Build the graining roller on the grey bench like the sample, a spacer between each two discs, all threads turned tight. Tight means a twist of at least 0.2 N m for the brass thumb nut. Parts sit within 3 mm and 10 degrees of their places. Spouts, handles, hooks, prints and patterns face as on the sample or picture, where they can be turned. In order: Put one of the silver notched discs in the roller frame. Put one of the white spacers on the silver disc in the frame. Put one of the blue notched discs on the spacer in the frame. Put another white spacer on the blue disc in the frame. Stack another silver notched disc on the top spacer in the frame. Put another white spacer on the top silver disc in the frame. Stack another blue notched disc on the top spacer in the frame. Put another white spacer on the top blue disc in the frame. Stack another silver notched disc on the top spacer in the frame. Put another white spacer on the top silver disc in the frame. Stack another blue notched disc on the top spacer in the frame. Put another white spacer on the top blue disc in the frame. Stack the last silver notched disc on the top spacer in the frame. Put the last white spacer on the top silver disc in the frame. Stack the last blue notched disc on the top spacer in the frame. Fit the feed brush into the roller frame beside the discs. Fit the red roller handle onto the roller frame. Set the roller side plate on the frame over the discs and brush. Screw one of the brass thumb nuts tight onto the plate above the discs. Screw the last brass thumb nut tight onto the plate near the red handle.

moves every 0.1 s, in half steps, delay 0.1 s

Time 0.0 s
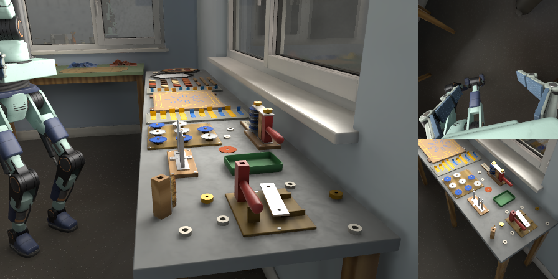C519 R301546549500600501452501412138e282423617

hold
B500499500
B502498501
B504496503
B506493504
B507491505
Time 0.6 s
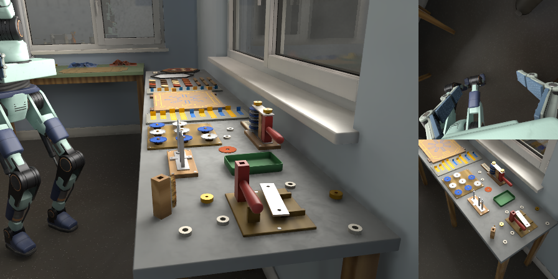C519 R301546548500600501452500412138e282423616

B509489507
B511487508
B513484509
B515483510
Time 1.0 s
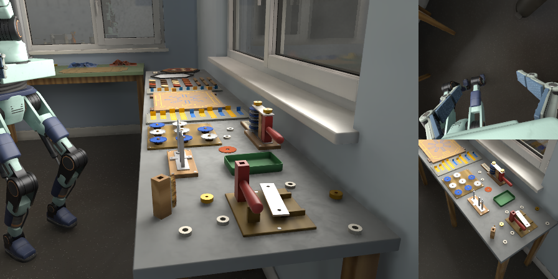C519 R305546543500600501454500411138e284423610

B517481512
B518479513
B520477514
B521475515
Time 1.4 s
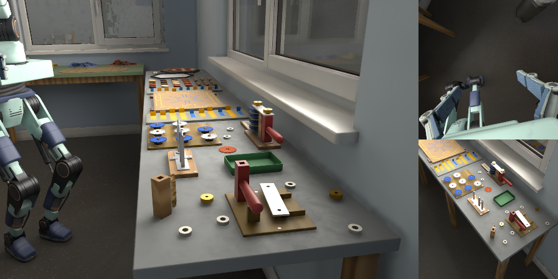C519 R311546534500600501457500410138e288423600

B523473516
B524472517
B525471518
B527469519
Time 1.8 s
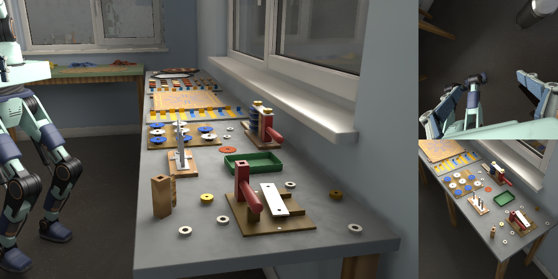C519 R320546522500600501461501408138e294423587

B528468519
B529467520
B530465521
B531464522
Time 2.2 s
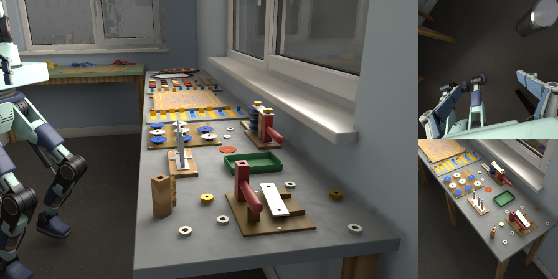C519 R332546507500600501467500406138e302423571

B532464523
B533462523
B532462523
B533462523
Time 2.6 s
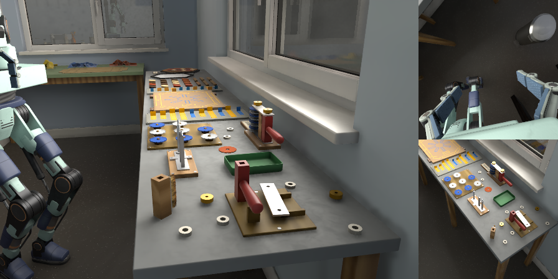C519 R347546491500600501473500404138e313423553

B534462524
B535460524
B535460524
B534461524
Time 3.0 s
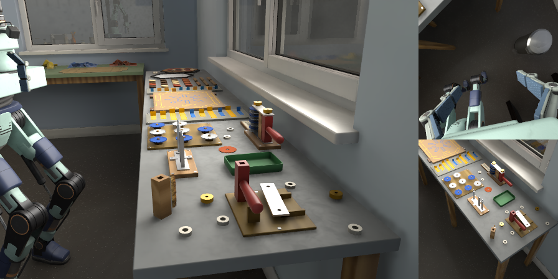C519 R361546478500600501479500402138e325423534

B534461524
B535460524
B534460524
B535460524
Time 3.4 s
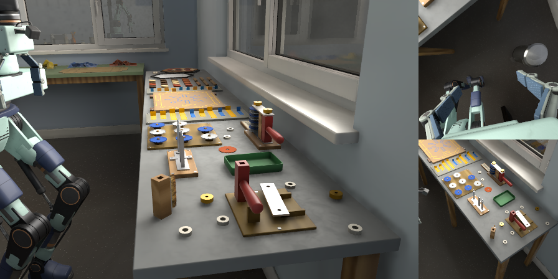C519 R382546461500600501487501401138e339423517

B534461524
B533462523
B532464523
B531464522
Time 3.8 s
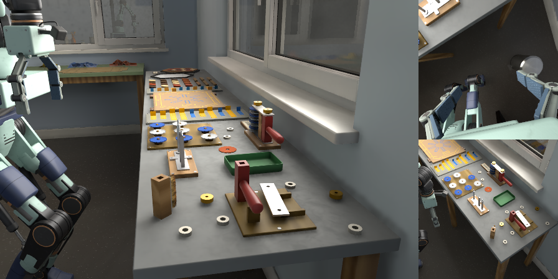C519 R401546448500600501495501400138e354423500

B531464522
B530465521
B530466521
B528467520
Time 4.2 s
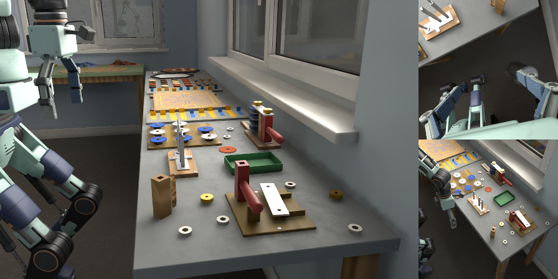C519 R417546438500600501500501400138e369423487

B526470518
B525471517
B524472517
B523474516
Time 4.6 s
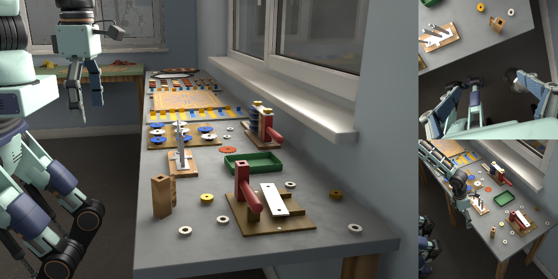C519 R433546430500600501506501400138e383423475

B522475515
B519477514
B517479513
B516481512
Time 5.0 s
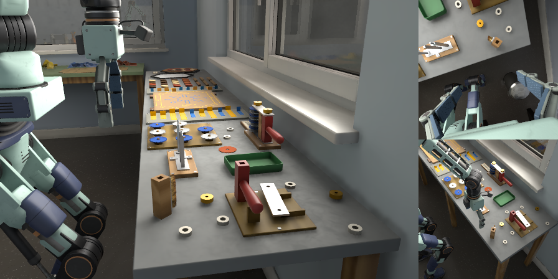C519 R449546423499600501511501401138e394423467

B515483510
B513485509
B511487508
B509489507
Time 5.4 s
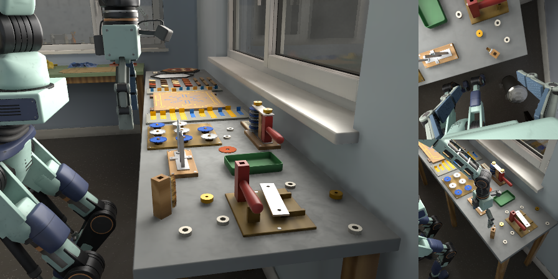C519 R458546419499600500515501401138e402423461

B508491505
B506493504
B504496503
B502498501
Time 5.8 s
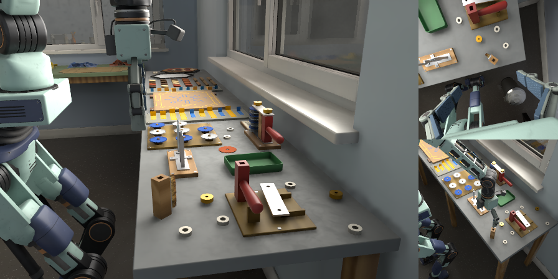C519 R463546417499600500516501401138e407423458

hold
hold
hold
R507500525500490500460
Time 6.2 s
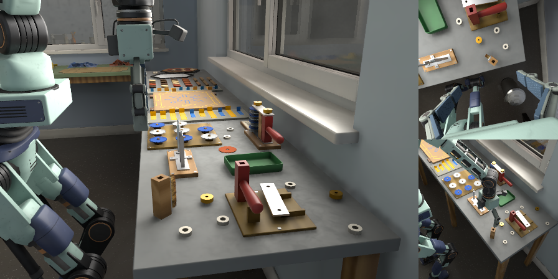C519 R464546417500600500517501401138e407423458

R516500554500480500460
R525500581500472500460
R530500596500466500460
R531502604500462500460
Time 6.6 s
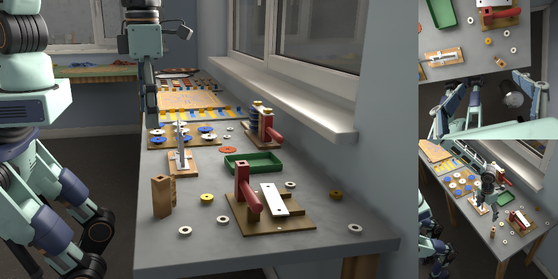C519 R467546427500600500529501404115e407422462

R531504606500462500468
R531504604500462500500
R533506604502462500500
R531508602502462500500
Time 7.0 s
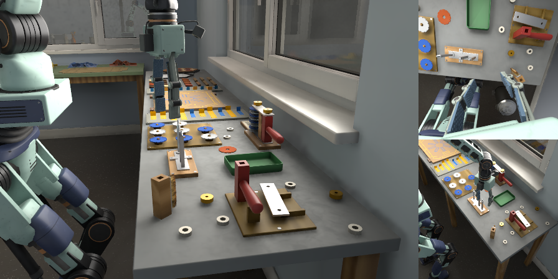C519 R474547450499600500555500417069e408421468

R533510606502462498500
R531510604500462498500
R531512606500462500500
R531516604502462500500
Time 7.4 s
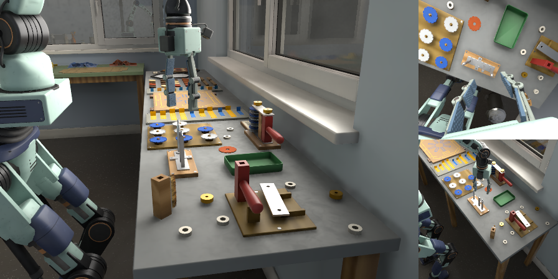C519 R480549473500600499577500436069e413423473

R531520600502462500500
R531524602502462498500
R529528602500464498500
R529532600500462498500
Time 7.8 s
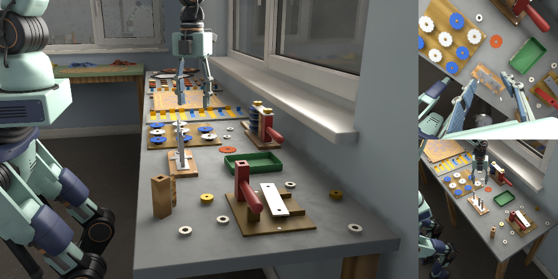C519 R487553495499600500592501461069e422427477

R528538596502462498500
R528552592502462500500
R527564585500462500500
R521574567500464498500
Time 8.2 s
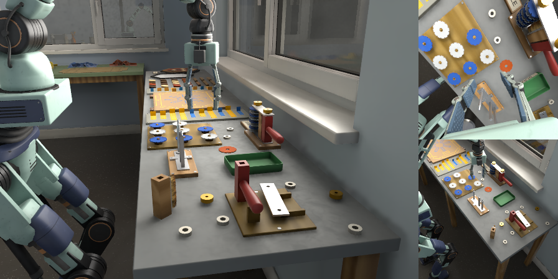C519 R493562516499600500599501489069e434436484

R515580550502464498500
R507570527502474498500
R503550510500484498500
R500526502500492498500
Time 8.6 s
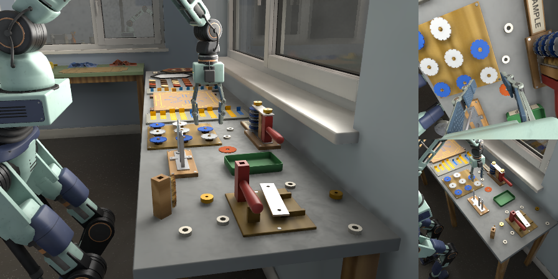C519 R497578527499600500599501513069e445447490

hold
hold
hold
R501512492
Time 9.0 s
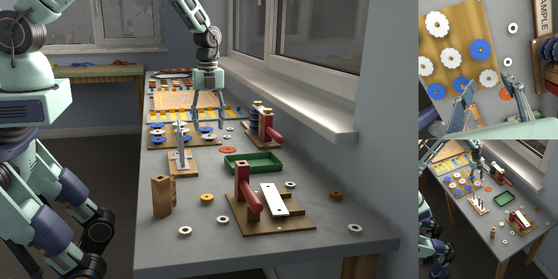C519 R497581527500600500599500517069e446449491

R502524486
R501528488
R500524496
R502514500
